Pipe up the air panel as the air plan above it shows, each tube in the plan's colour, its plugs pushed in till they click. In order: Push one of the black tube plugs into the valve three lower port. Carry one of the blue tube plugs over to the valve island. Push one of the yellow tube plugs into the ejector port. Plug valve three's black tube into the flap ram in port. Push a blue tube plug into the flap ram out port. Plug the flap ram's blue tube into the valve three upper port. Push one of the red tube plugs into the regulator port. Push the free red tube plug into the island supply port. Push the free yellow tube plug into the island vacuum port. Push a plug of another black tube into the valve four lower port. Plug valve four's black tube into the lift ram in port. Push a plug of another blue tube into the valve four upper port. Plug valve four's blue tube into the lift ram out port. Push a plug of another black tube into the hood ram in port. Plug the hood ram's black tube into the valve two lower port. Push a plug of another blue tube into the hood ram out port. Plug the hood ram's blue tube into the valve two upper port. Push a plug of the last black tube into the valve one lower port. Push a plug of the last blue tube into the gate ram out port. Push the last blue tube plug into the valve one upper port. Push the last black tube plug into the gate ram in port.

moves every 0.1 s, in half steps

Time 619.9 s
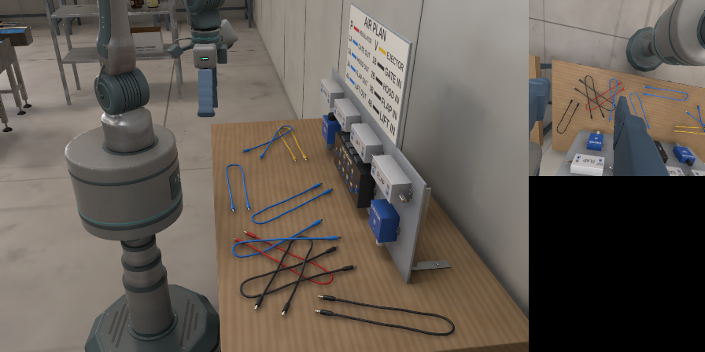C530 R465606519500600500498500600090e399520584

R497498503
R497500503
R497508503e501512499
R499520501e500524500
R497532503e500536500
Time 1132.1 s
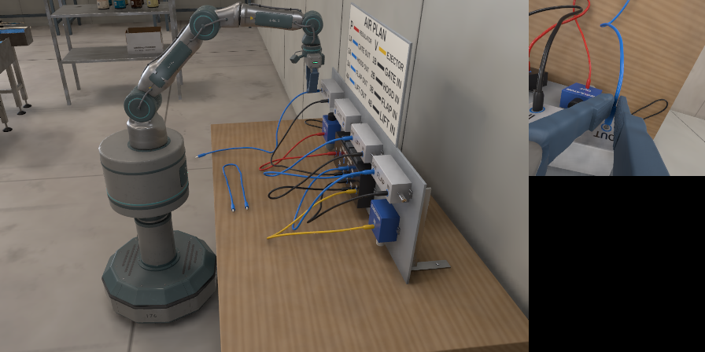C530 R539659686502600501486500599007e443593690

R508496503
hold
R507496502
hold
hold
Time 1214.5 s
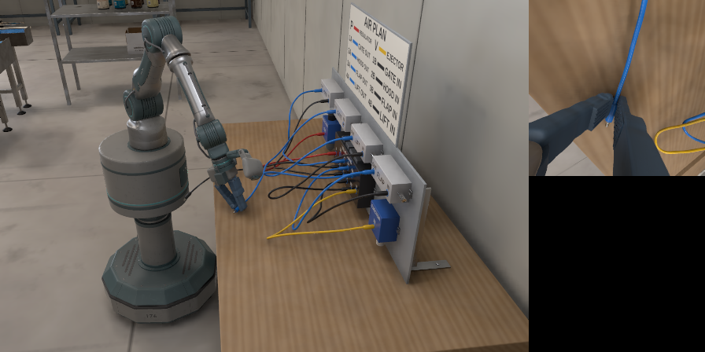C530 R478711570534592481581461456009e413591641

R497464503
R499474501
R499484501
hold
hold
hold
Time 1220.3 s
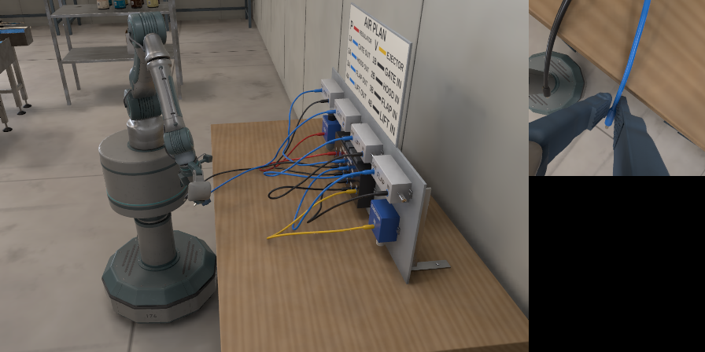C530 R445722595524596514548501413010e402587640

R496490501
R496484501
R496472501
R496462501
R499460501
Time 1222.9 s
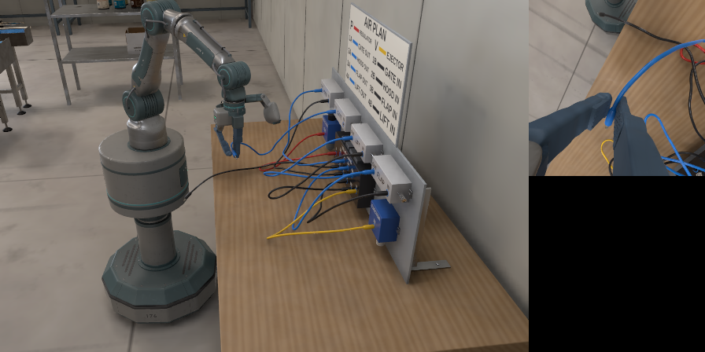C530 R473674589497600493590506543010e411581658

R564470515489428499500
R568472519489428499500
R574478525487426498500
R575484529488426495500
R578490532489426494500
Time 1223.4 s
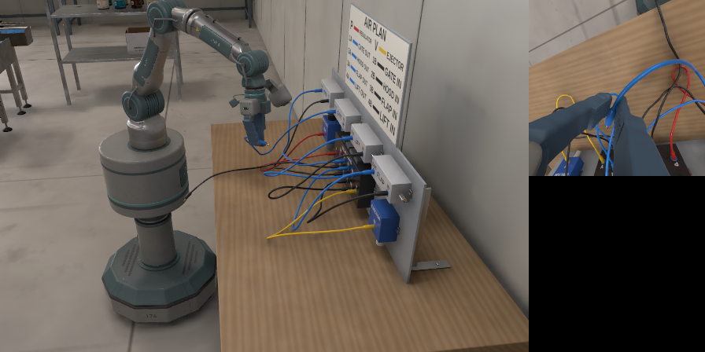C530 R493669595507598483542513590010e415581662

R584494537489428494500
R596502540490434492500
R604510544492444491500
R607524538495458494500
R606536534496472496500
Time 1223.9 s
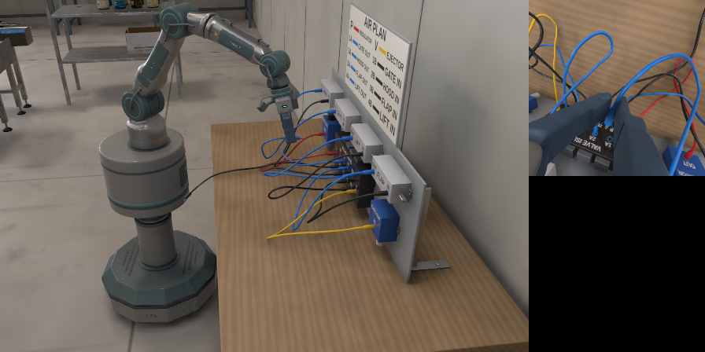C530 R520673605521596483493519598010e425586664

R599546524497482497500
R587550516499488496500
R570548509
R552542504
R534530502
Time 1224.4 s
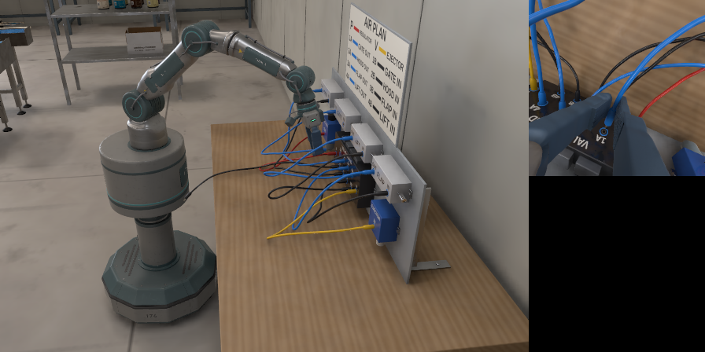C530 R541686609524596484486519597010e442599660

R520518498
R510506499
R501502501
R499498501
hold
hold
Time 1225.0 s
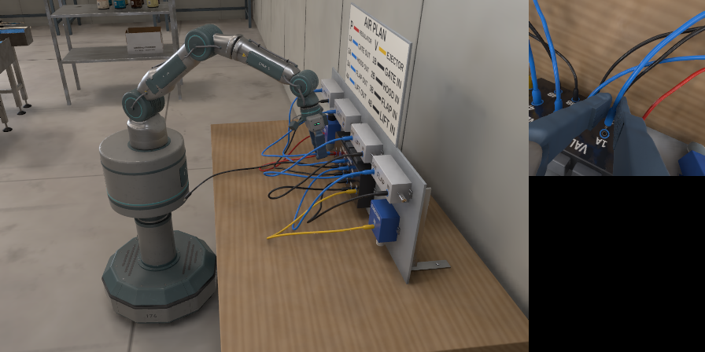C530 R543688608524596484486520597010e444603660

hold
hold
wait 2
R503496503
R506496503499500501500
R508496503
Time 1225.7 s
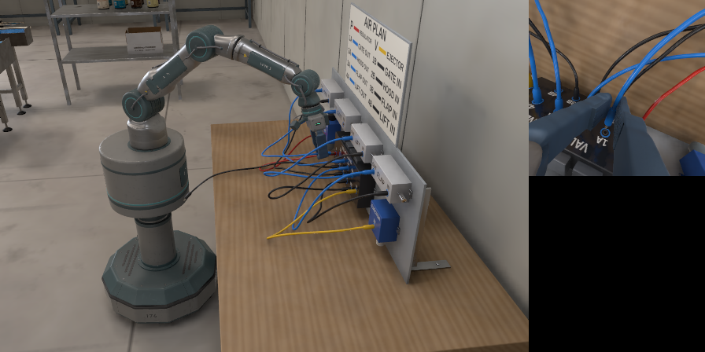C530 R544688608523596484486520597010e445603660

R510496505
R510496505
R507496505
R506498503
R503498503
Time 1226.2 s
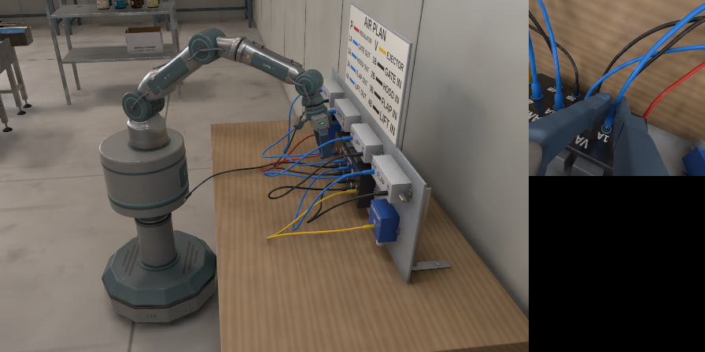C530 R547688609523596484486520597010e447605660

R503498503
R503500503
hold
R501500501
R503500503
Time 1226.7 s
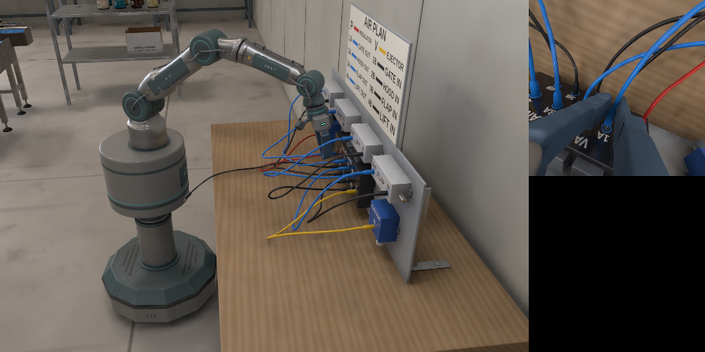C530 R548689609523596484486520597010e448606659

R503502503
R501500501
R501498501500500500500
R501498501
R503500503
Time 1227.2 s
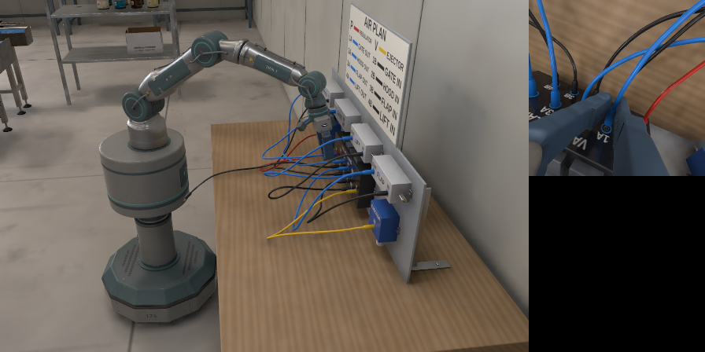C530 R549690609523596484486520597010e449608659

R503500503
R503500503
R497496503
hold
hold
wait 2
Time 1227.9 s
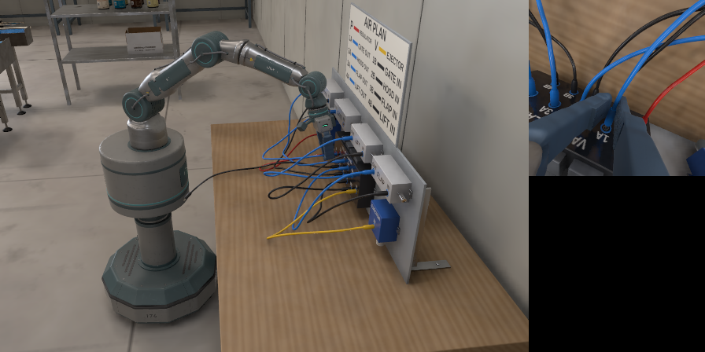C530 R549690609523596484486520597010e449608659

hold
R501496501
R504494502
R507494502
R508494503
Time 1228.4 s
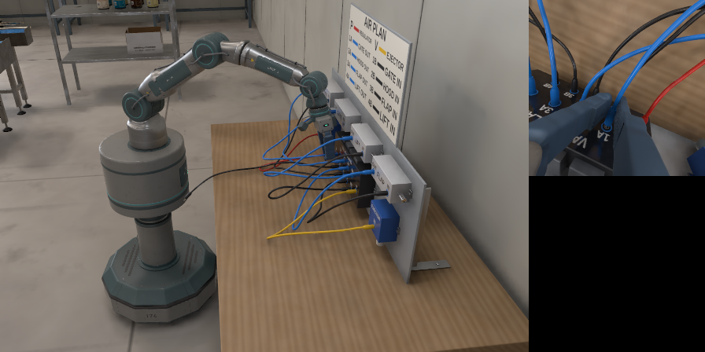C530 R550690609523596484486520597010e450609659

hold
R507496502
hold
hold
R506494503500500500500
R510494505
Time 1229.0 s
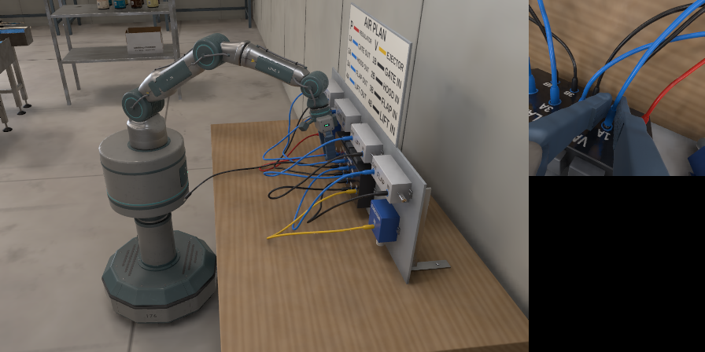C530 R551690609522596484486519597010e451610659

R512496505
R514496506
R517496507
R519496507
R522496507
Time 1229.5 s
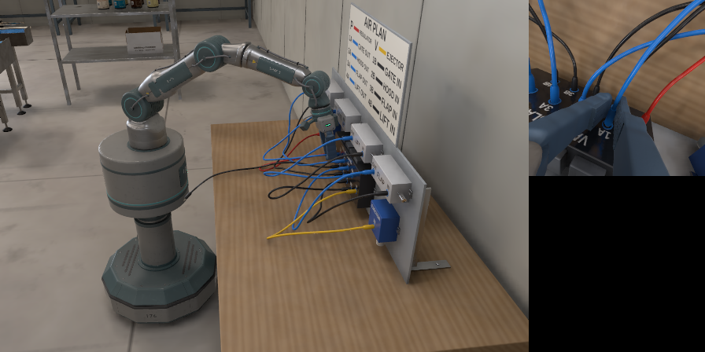C530 R551689609522596484486519597010e452612659

R524496508
R521496508
R522496510
hold
R524496508
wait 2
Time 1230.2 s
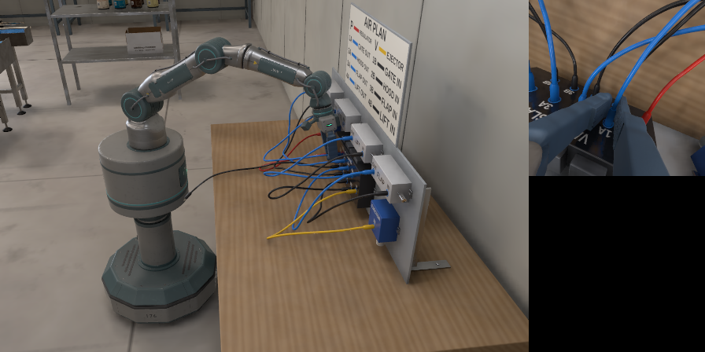C530 R552690610521596484487519597010e453614659

R511496509499498499510
R500496508500498500500
R497496508
R494494508
R477480502
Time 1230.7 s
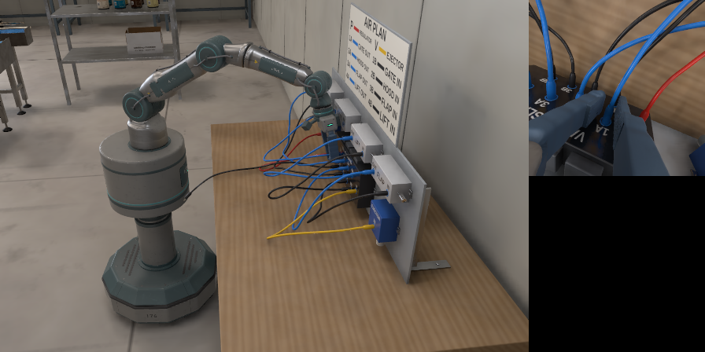C530 R552690611522596484486519597020e452612659

R465464500499500501500
R448444499
R434430498
R411422494500504500500
R396428492501512501500
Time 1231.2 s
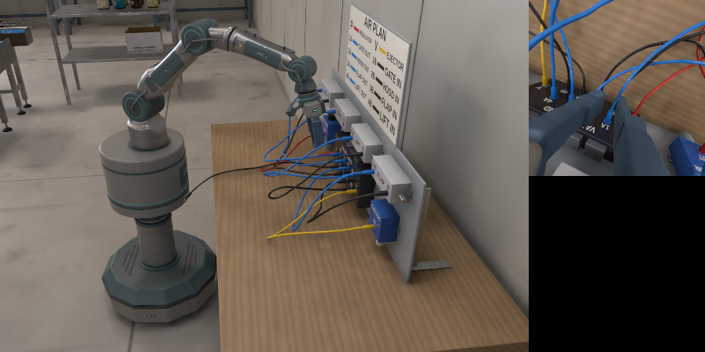C530 R537675609521596483487520597020e439596662

R386444490504536504500
R380464489507560507516
R383480490508574509500
R387490491508580509500
R388500496509582510500
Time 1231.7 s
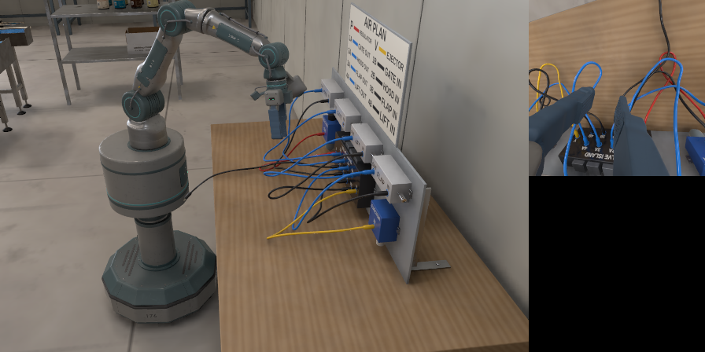C530 R506667606507598481538515591036e422583666

R387506500509582510500
R389512503509582510500
R398516506511582512500
R406520509514582512500
R410526511516582512500
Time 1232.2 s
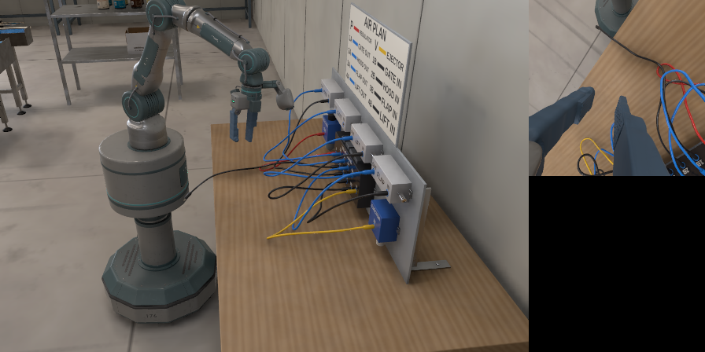C530 R479670606488599494590514542036e414579665

R410528511519582510500
R412532512521582505500
R410536516521580503500
R407544519524578500500
R405552521529578496500
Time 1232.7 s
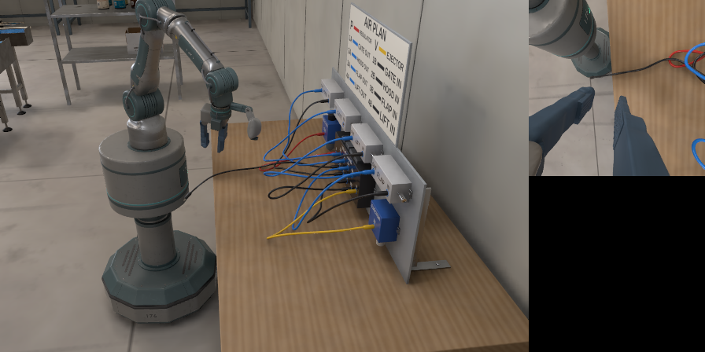C530 R454681610490597524594517470036e405578660

R404560522532578493500
R407568525532576490500
R412576525530572486500
R421584523526562482500
R433590518521552481500
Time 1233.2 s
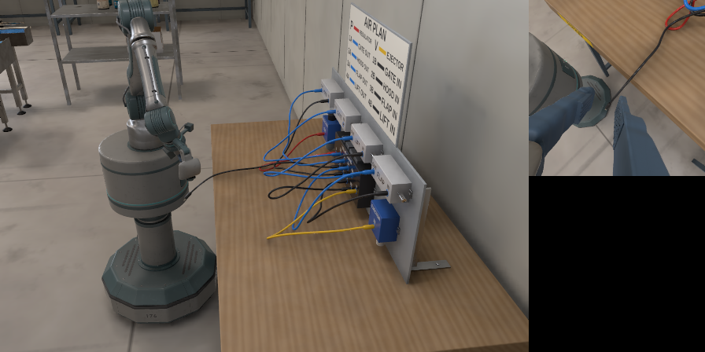C530 R431701615527584547558525422036e391579649

R457592512512540484500
R481588506506530486500
R496576504505520490500
R500562503503514494500
R501544501500506497500
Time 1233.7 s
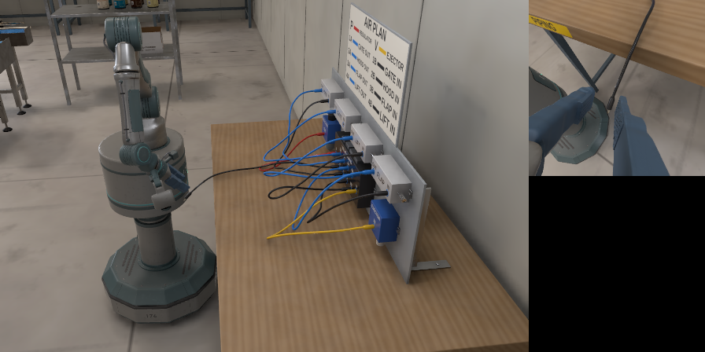C530 R425723617549575544538527411036e386590632

R501528501499502499500
R500512500
R499504501
hold
hold
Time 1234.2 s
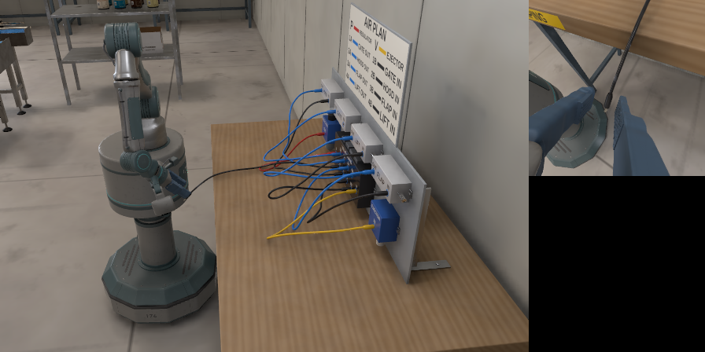C530 R426727617550575543537526411036e386592628

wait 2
R505502506500500500485
R511508512500498500500
R513514518501496501500
R515514519500496503500
R516512518
